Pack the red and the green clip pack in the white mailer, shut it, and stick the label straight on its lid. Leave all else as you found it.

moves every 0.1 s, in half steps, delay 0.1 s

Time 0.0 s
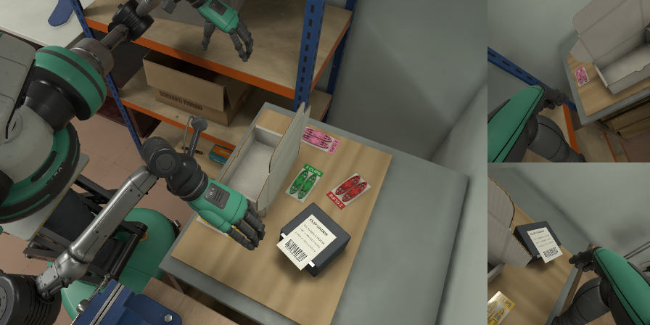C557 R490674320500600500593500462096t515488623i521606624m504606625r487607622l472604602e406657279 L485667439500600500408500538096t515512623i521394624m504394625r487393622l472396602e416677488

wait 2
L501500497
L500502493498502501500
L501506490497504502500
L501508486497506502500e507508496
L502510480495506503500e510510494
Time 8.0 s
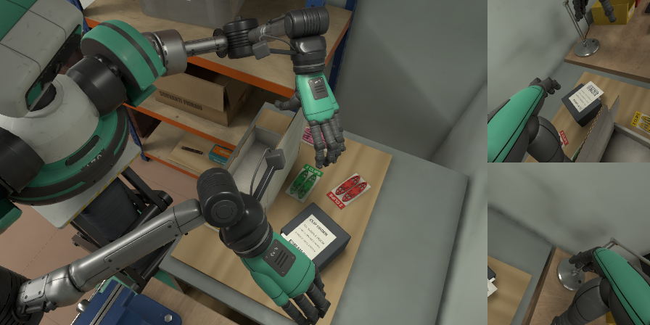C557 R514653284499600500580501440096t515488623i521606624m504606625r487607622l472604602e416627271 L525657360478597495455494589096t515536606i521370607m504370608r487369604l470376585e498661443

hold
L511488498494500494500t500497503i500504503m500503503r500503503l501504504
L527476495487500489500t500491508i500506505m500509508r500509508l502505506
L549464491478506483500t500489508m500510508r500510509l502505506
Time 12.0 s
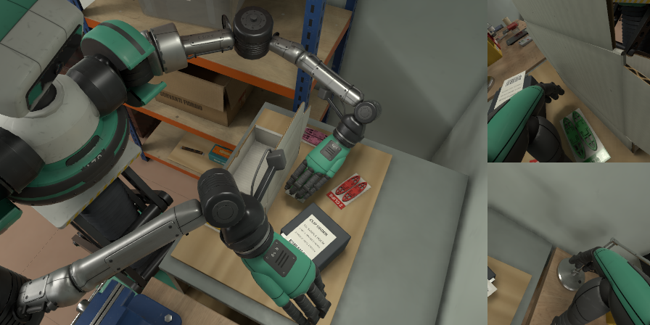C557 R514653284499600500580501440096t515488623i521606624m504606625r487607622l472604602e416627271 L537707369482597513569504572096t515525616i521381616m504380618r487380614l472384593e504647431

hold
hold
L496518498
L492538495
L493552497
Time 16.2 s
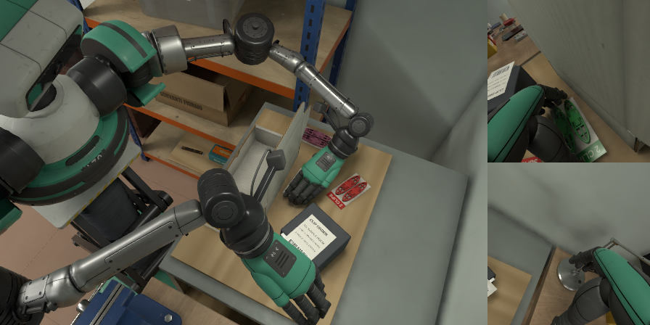C557 R514653284499600500580501440096t515488623i521606624m504606625r487607622l472604602e416627271 L536714369482597513569504572096t516514622i521390622m504392624r488393621l473402606e504649431

L506382491493492497500e494464518
L508372490491490496500e495460515
L511372491491488496500m501502500r500502500
L511374491492488495500
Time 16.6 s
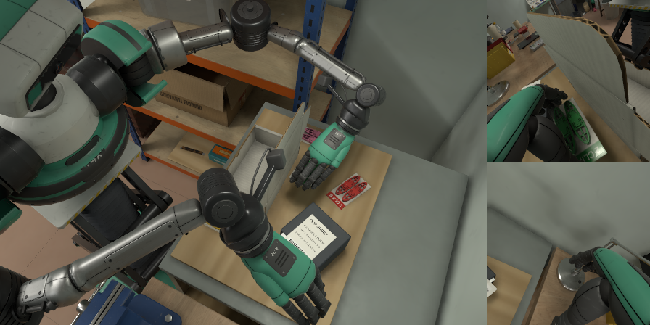C557 R513653284499600500580501440096t515488623i521606624m504606625r487607622l472604602e416628271 L538689366484599506565506576096t515515621i521391623m504392624r488395622l473402606e503641435

L510372489492488495500
L504374491492488495500e495462496
L491382496492490495500e490462506
L462400507492490495500
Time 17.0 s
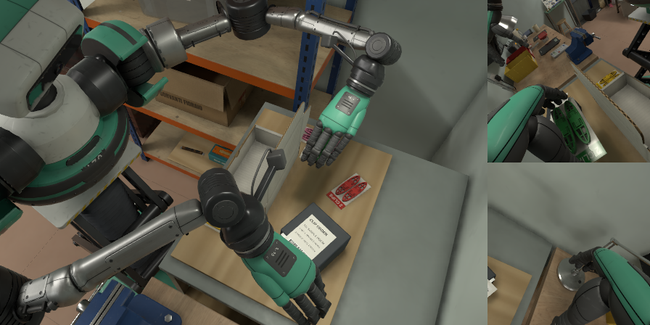C557 R514653284499600500580501440096t515488623i521606624m504606625r487607622l472604602e416627271 L539661364488599499558508581096t515515621i521391623m504392624r487394621l473402605e501633435

L432424518492490495500
L408456530495492496500t499491502i499516505r500503501
L395486538498494497500
L396524540498494497500
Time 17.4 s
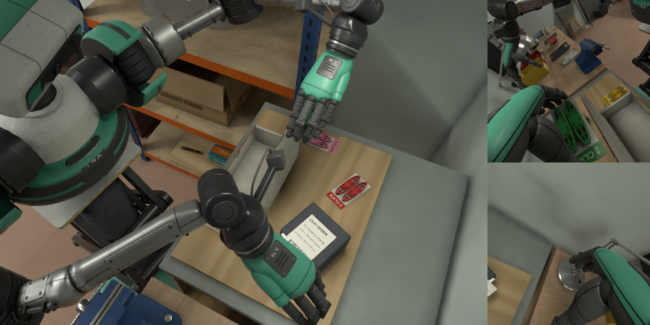C557 R514653284499600500580501440096t515488623i521606624m504606625r487607622l472604602e416627271 L523648369492599494553509584096t515515621i521392623m504392624r487394621l473402605e494635451

L405554537498494497500t498490502i499506501m501507501r500505501l500499499
L423584531499496498500i500498499m501509502r501507502
L440604525502498499500i500495499
L461618517503498498500m500508502
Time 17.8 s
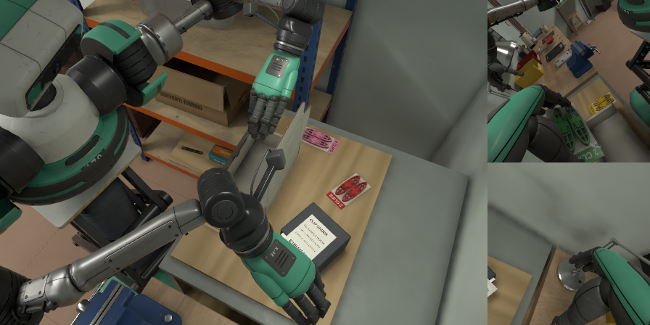C557 R513653284499600500580501440096t515488623i521606624m504606625r487607622l472604602e416627271 L503664377496600494550508586096t515513622i520406627m505391624r487393621l473404606e482646466

L481622507t498492502i500499500m500507502r501506502
L495622499504502500500
L502612496506502499500r501505501
L504586495504502500500t497491502
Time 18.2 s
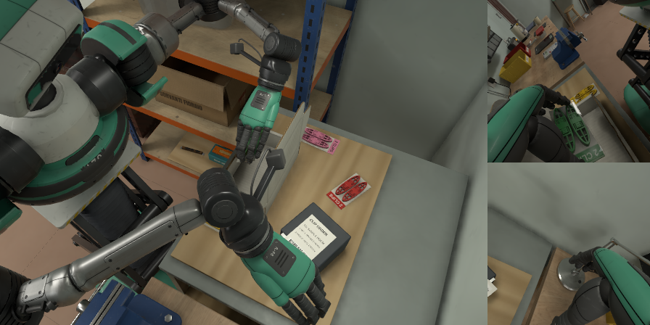C557 R513653284499600500580501440096t515488623i521606624m504606625r487607622l472604602e416627271 L501687377497600496550505587096t515514622i520404627m505391625r487393622l473404606e478650470

L503556498502502499500m500506501
L502526499
Lr501506502
Lm500507501r502504501
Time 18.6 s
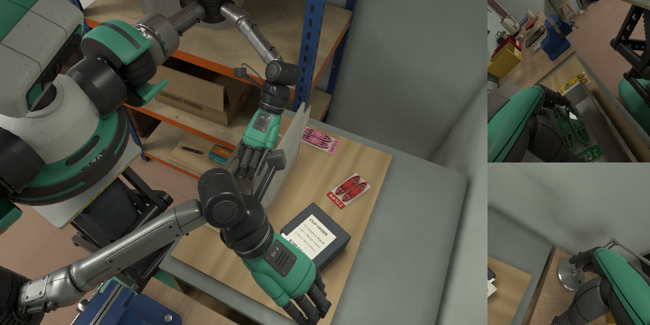C557 R514653284499600500580501440096t515488623i521606624m504606625r487607622l472604602e416627271 L502698377497600498550503586096t515513622i520404627m504391625r487393621l473404606e478650469

hold
Lt498492501r501506502
hold
L500510500t499493501
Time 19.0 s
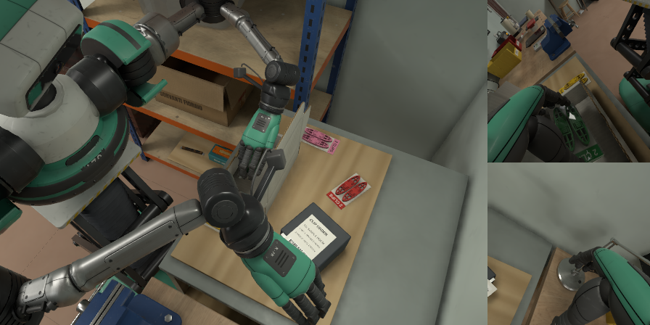C557 R514653284499600500580501440096t515488623i521606624m504606625r487607622l472604602e416627271 L502698377497600498550503586096t515512622i520404627m504390625r487392621l473404606e478650469

L503532501r502508502
L504552500m500509501
L503566501500502500500t497493501
L501562502
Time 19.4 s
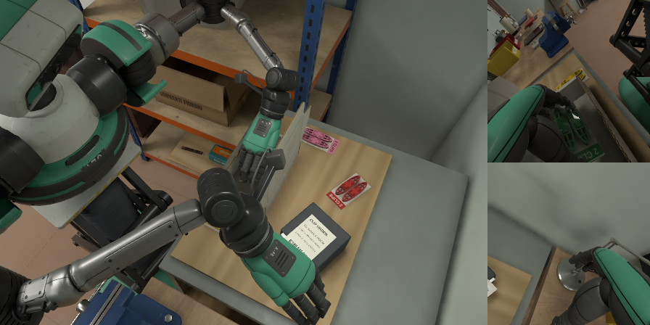C557 R513653284499600500580501440096t515488623i521606624m504606625r487607622l472604602e416627271 L503706377497600498551503586096t516512622i520404627m504391624r487392621l473404606e479650468

L500546500
L500528500
L498518501
L498514501
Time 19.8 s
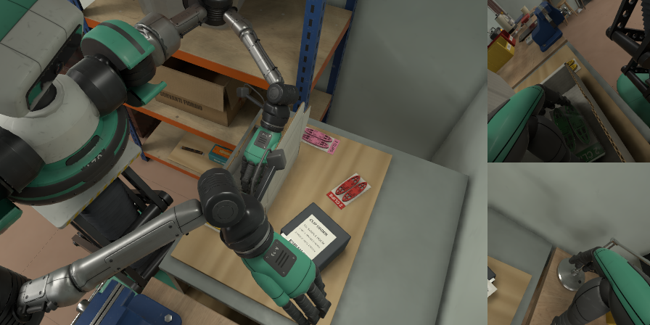C557 R514653284499600500580501440096t515488623i521606624m504606625r487607622l472604602e416627271 L503714377497600497551504586096t516513622i521403627m504391624r487393622l473403606e480650468

L498512501
hold
hold
hold
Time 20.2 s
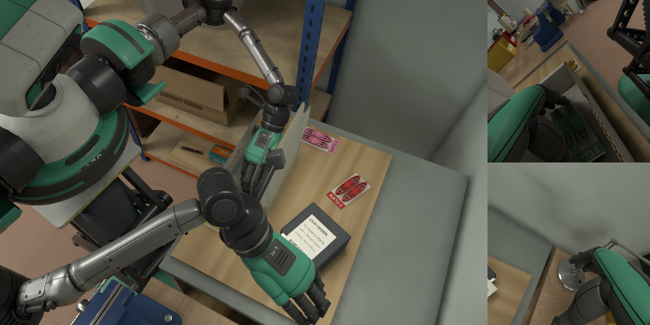C557 R513653284499600500580501440096t515488623i521606624m504606625r487607622l472604602e416627271 L503715377496600496551506586096t516513622i521403627m503391624r487393622l473403606e480650468

Lt498496501i500501500m501504501r501503501l499498499
Lt500499500i500499500m500500501r500499500l500500501
Lt500501500m500499500l500499500
Lt501503499i500497499m500496498r500497498l500498499
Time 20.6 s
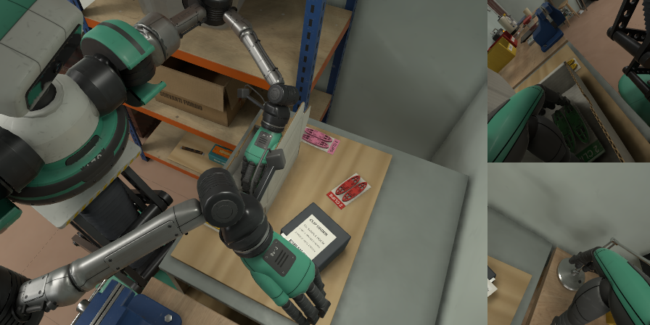C557 R513653284499600500580501440096t515488623i521606624m504606625r487607622l472604602e416627271 L503716377496600496551505586096t515512622i520403627m504391625r488393622l473404606e480650468

Lt500504498i500496499m500496497r500497498l500497499
Lt500503498i500495499m500496498r500496498l500497499
Lt500506497i501484493m500495497r500493496l500494496
Li501483492l500490494
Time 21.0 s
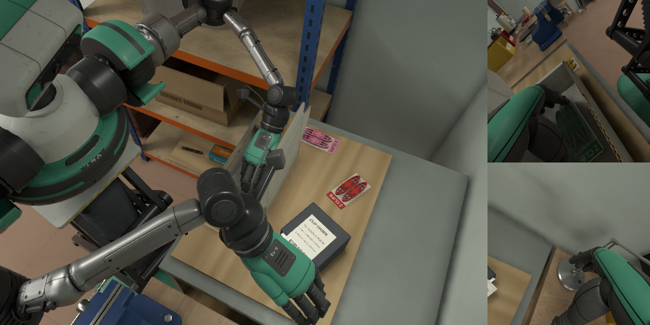C557 R513653284499600500580501440096t515488623i521606624m504606625r487607622l472604602e416627271 L503716377497600497551505586096t516516620i520400626m504387622r487389620l473400605e480650468

Li501482489m500498498
Li501484489l499491494
Li500496496
Li500503501
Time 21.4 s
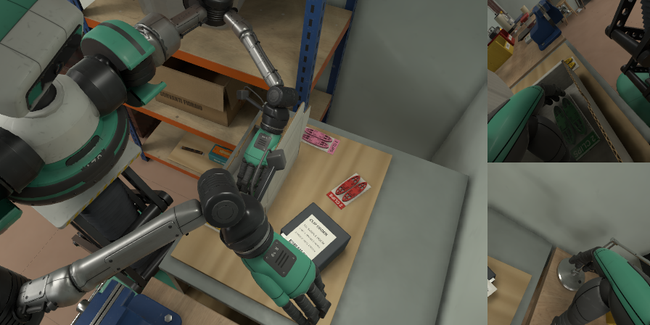C557 R514653284499600500580501440096t515488623i521606624m504606625r487607622l472604602e416627271 L503716377497600498551504586096t516521618i521379615m504384620r487384617l472388597e480650468

L500498500i500506504
Lt499501500
L500490500
L500476500
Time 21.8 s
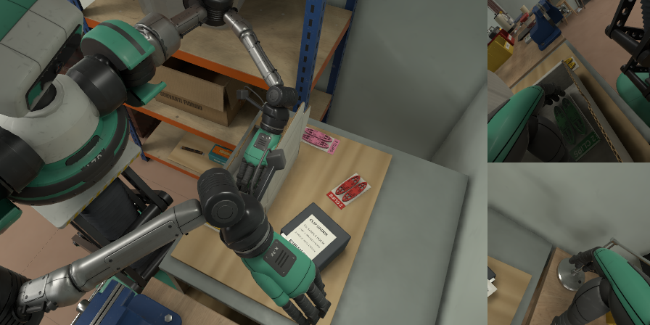C557 R514653284499600500580501440096t515488623i521606624m504606625r487607622l472604602e416627271 L503716377497600498551504586096t515521618i521385618m504384620r487384617l472387596e480650468

L498452501
L498424501500498500500
L499400503501494502500
L498384504501490502500
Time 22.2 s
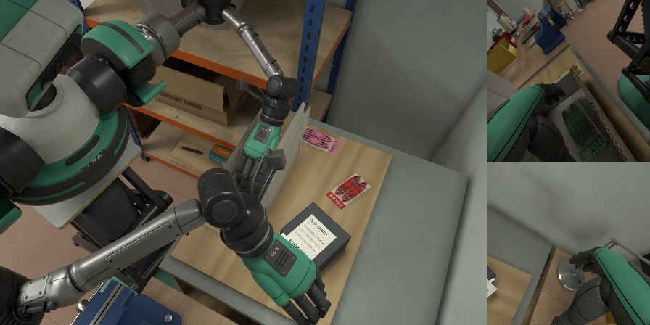C557 R514653284499600500580501440096t515488623i521606624m504606625r487607622l472604602e416627271 L503700377497600498549503587096t515522618i521385618m504384620r488384617l472387596e478650469

L497378507501484502500
L496378509501478502500
L497378511501472502500
L499378510501470502500
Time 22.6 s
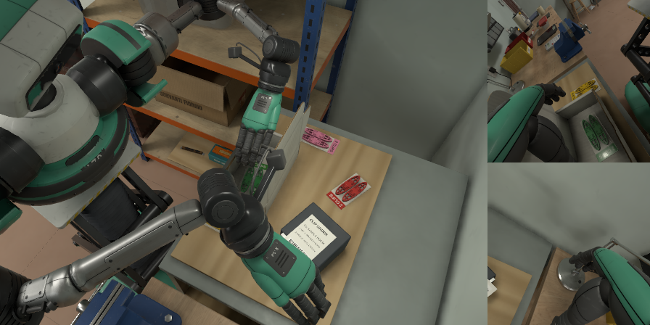C557 R514653284499600500580501440096t515488623i521606624m504606625r487607622l472604602e416627271 L502677379497600498538503592096t515522618i521385618m504384620r488384617l472387596e476648471

L513388506501468502500
L535406500501466502500
L564434494501464502500
L592468486501466502500
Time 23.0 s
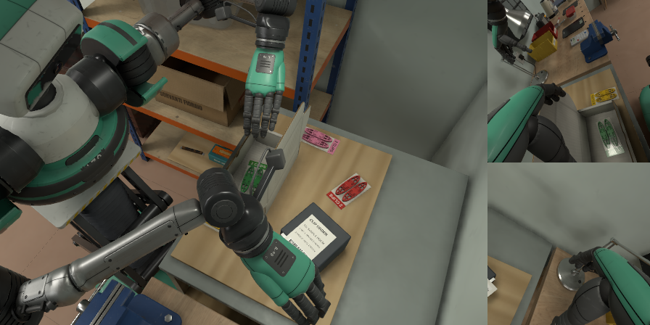C557 R513653284499600500580501440096t515488623i521606624m504606625r487607622l472604602e416627271 L507654380497600497514503599096t515522618i521385618m504384620r488384617l472387596e480645468

L610494480501468502500
Re498500501 L618512478501468502500e535482462
Re498500501 L619522477502468499500e533480461
L618526478501468497500
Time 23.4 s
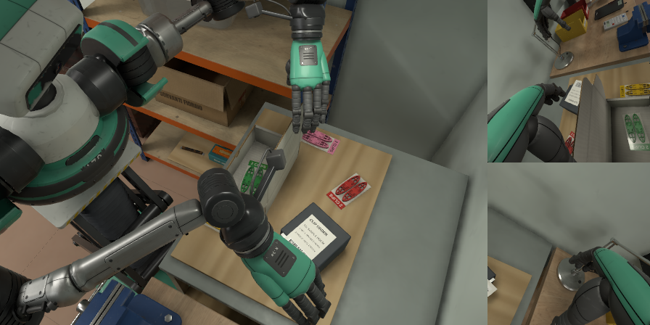C557 R514653284499600500580501440096t515488623i521606624m504606625r487607622l472604602e416627271 L531653376495600497489502599096t515522618i521385618m504384620r488384617l472387596e489641459

L608542477502468499500
L593562476502468499500
L572586475502470496500
L551604476502470496500
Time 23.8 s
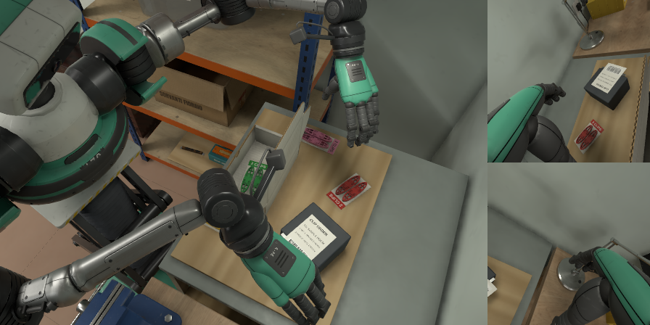C557 R514653284499600500580501440096t515488623i521606624m504606625r487607622l472604602e416627271 L554666370495600497463501593096t515522618i521385618m504384620r488384617l472387596e494642452

L538616477501470497500e507514496
L530620477499472498500e508516490
L528618476500480500500e511520484
L526614477502488499500e514518477
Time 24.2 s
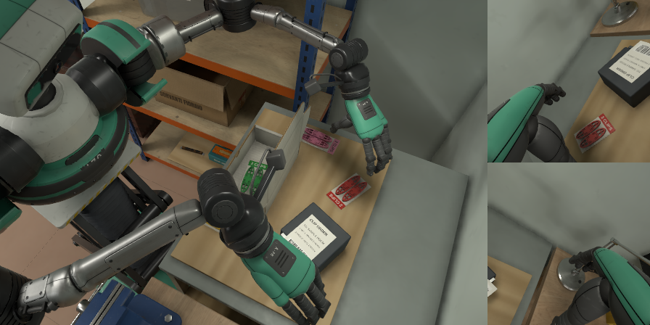C557 R513653284499600500580501440096t515488623i521606624m504606625r487607622l472604602e416628271 L561690364495600497445500584096t515522618i521385618m504384620r488384617l472387596e496645449

L520596483501494497500e514514477
L513570487
L507542493
hold
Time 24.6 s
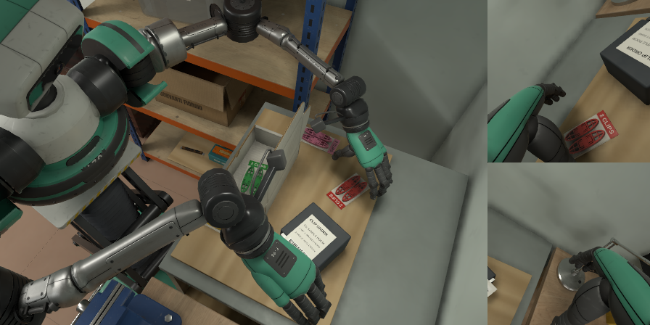C557 R514653284499600500580501440096t515488623i521606624m504606625r487607622l472604602e416628271 L565705361495600497443500582096t515522618i521385618m504384620r488384617l472387596e499648445

hold
hold
hold
L501508502500498500500t500495503i500502502m500503502r500503502l500503502
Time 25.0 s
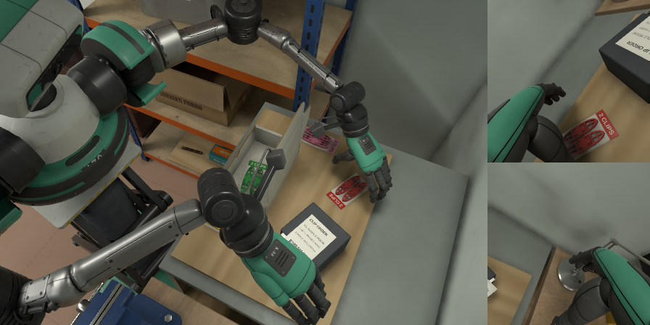C557 R514653284499600500580501440096t515488623i521606624m504606625r487607622l472604602e416628271 L565706361496600497443501582096t515522618i521385618m504384620r488384617l472387596e499648445

L504518502t500490505i500507505m500508505r500509505l500508506
L504532502t500486505i500512506m500512505r500512505l500510507
L504544502t500486504i500515505m500512504r500513503l500509506
L501548502t500489502i500513502m500512501r500511501l501510505
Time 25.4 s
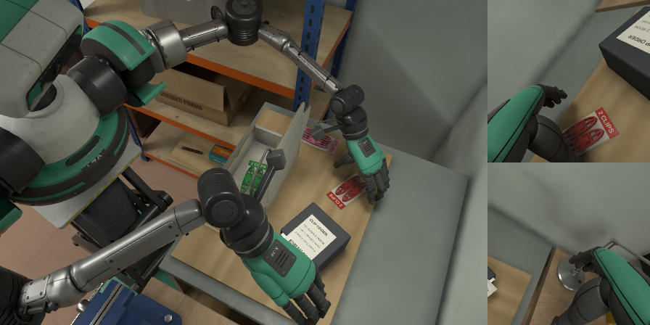C557 R514653284499600500580501440096t515488623i521606624m504606625r487607622l472604602e416628271 L566711362496600497442500581096t515510623i521394624m504394625r488394621l472395602e499650444

L500542500t500497501i500509501m500511500r500512500l501509504
L500530500i500505500m500510500r500504500l500508504
L500518500t500501500i500505500m500505500r500504500l500501501
L498510501t500497500i500504500m500504501r500503500l500502501
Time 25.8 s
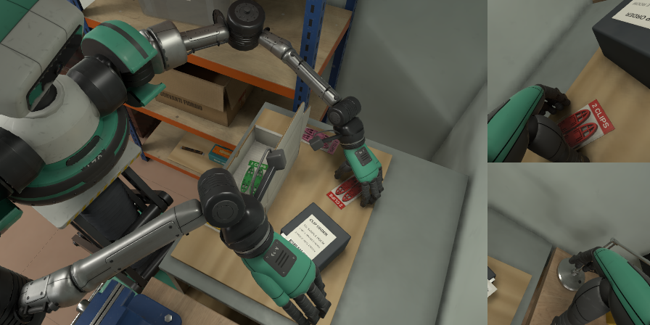C557 R513653284499600500580501440096t515488623i521606624m504606625r487607622l472604602e416628271 L566718361497600496442501581083t515505625i521407625m504407625r488406622l472406607e499652443

hold
Lt500496500
Lt500497500
Lt500494500i500503500m501505500r500503500l500503501
L496506505t500489500i500509500m500511500r500509500l500508501
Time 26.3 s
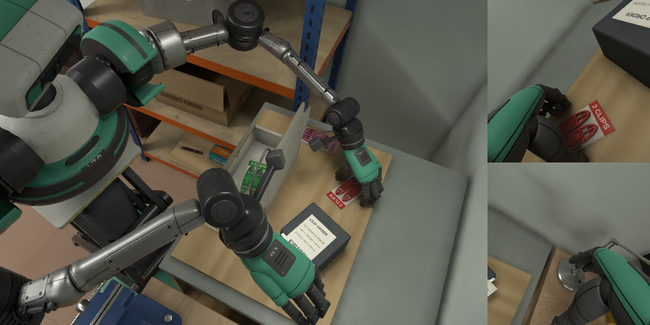C557 R513653284499600500580501440096t515488623i521606624m504606625r487607622l472604602e416628271 L566718361497600496442502581079t515502625i521409625m504407625r488409622l472407608e499652443

L493504504t500488500i500512500m500512500r500512500l500512501
L493502504t500488500i500512500m500512500r500512500l500512500
L493500504t501489500i500512500m500512500r500512500l500511500
Lt501489500i500505500m500512500r500505500l500505500
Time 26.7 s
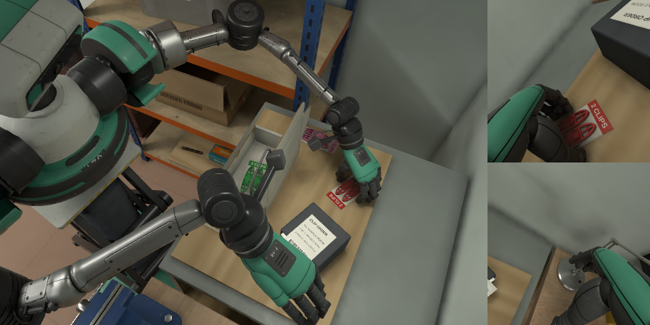C557 R513653284499600500580501440096t515488623i521606624m504606625r487607622l472604602e416628271 L566718362497600496442501581057t514491624i521422626m504416625r488422622l473422609e499652444

Lt500501500i500499500m500512500r500499500l500504500
Lt500495500i500504499m500496500r500502499l500499500
Lt500489499i500508499m501495500
L498500501t500483498i500509498m501496499r500502499
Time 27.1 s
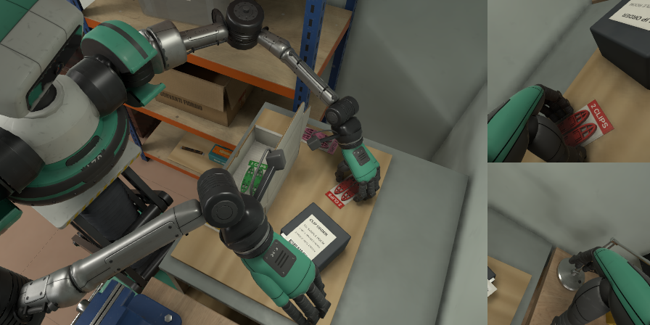C557 R513653284499600500580501440096t515488623i521606624m504606625r487607622l472604602e416628271 L565718362496600496442501581053t515491625i521424625m504422625r487424622l472425609e499652444

L500494500m500499500
L500476500t500483499i499511499m500503500r500502500l500502500
L499454498499498498500t500485499i499512499m500505500r500502500
L493426497498494497500
